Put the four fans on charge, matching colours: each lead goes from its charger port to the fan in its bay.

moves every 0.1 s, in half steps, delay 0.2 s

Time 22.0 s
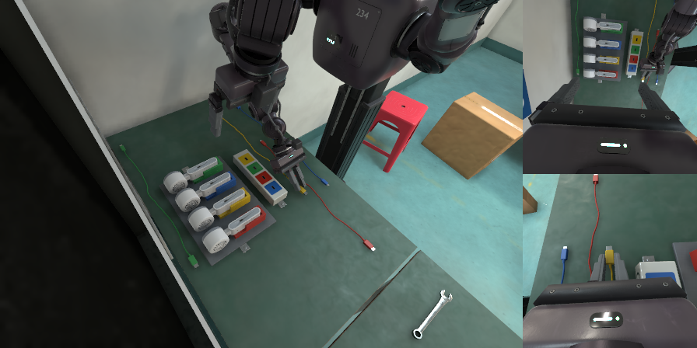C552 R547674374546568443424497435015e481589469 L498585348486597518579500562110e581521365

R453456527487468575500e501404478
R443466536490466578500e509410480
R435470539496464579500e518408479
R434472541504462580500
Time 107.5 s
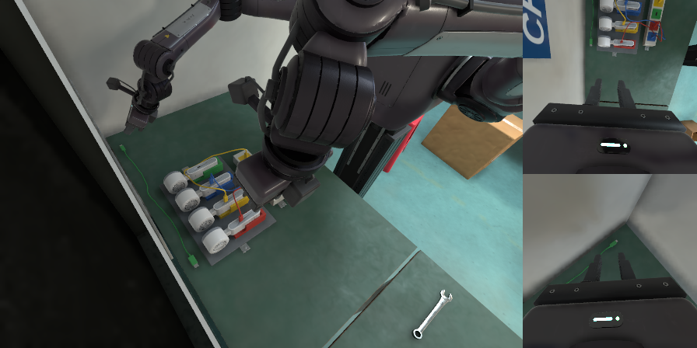C552 R404649407438577515505485599030e483570459 L509585304487598517579500561029e591522321

R456556520493510510500e508560473
R469542515
R482524507
R494510499
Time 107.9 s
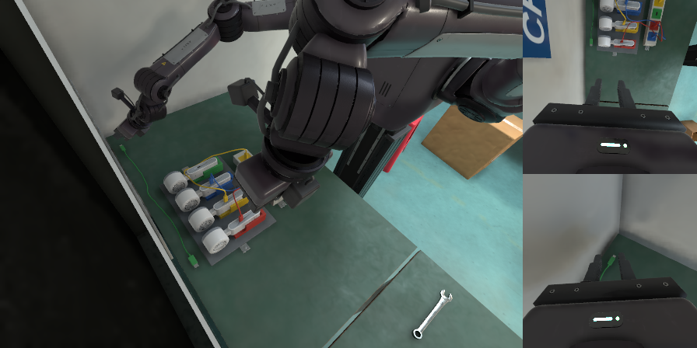C552 R392662413429567523530499595030e484582453 L509585303487598517579500561029e591522321

R503502499
hold
hold
hold
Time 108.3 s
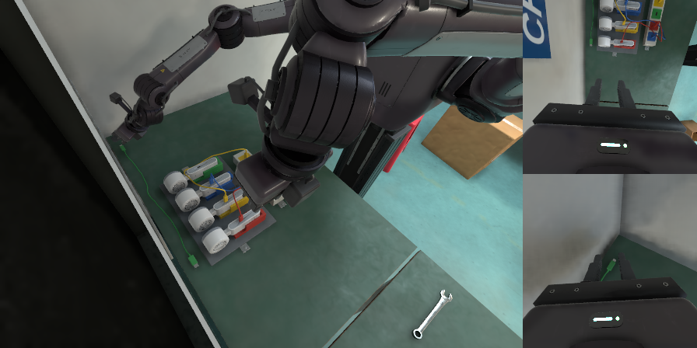C552 R389666414429567522529500596030e484585451 L509585303487598517579500561029e591522321

hold
R504496500
R505496498
hold
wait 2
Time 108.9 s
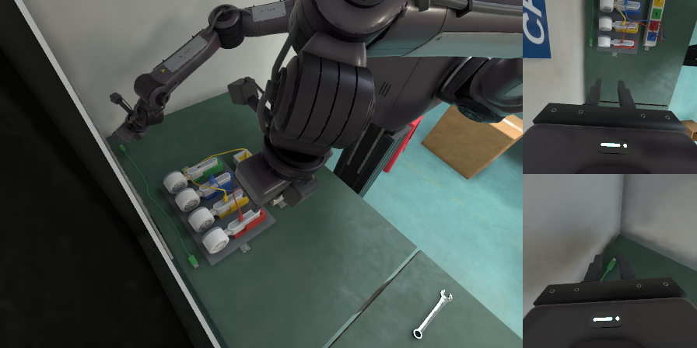C552 R389666413429567522529500596030e484585451 L509585304487598517579500561029e591522321

R500508500500504500500
R497520501500508500500
R496538500500510500500
R495548502500512500500
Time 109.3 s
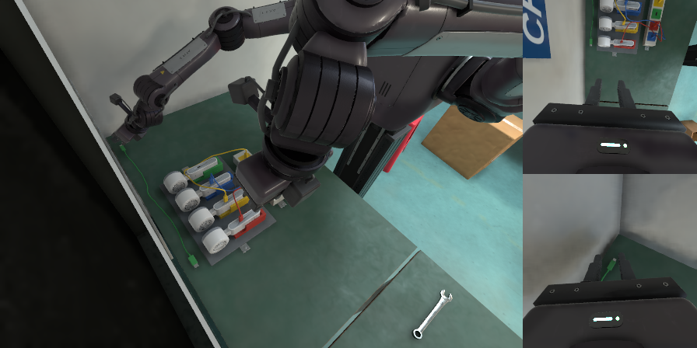C552 R388667413430567523531500595030e484586450 L509585304487598517579500561029e591522321

R499548502500510500500
R504538502
R507522503
R509508504
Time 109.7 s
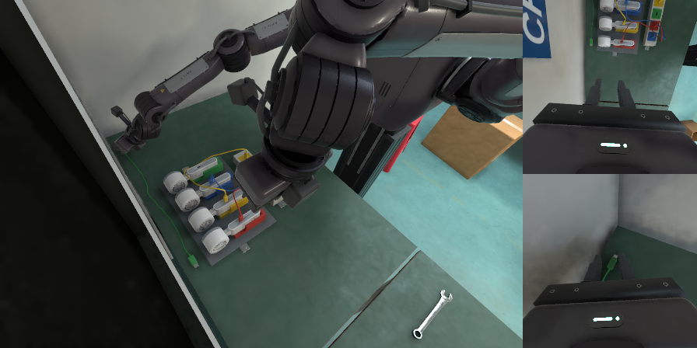C552 R387678413432567529539500592030e489595437 L509585303487598517579500561029e591522321

hold
R507496503
hold
hold
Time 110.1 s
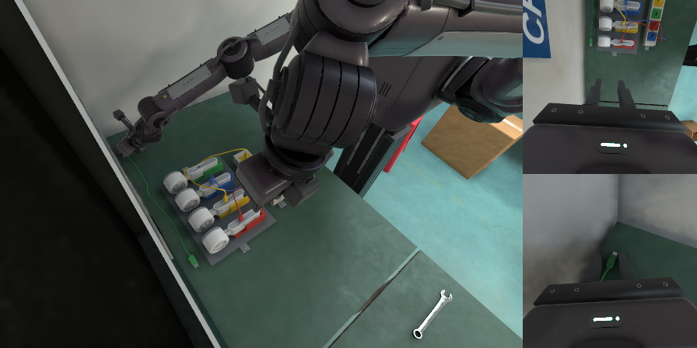C552 R387681414432567529538500592030e491598432 L509585304487598517579500561029e591522321

R507496503500502500470
hold
hold
hold
hold
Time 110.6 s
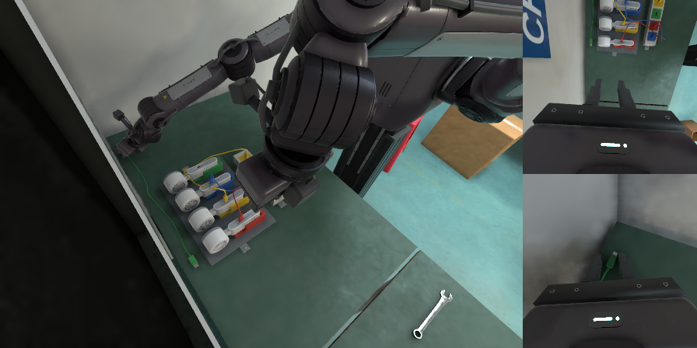C552 R387681413432567529539500592028e492598431 L509585303487598517579500561029e591522321

hold
hold
hold
R508488506e493496516
R510476507e483484538
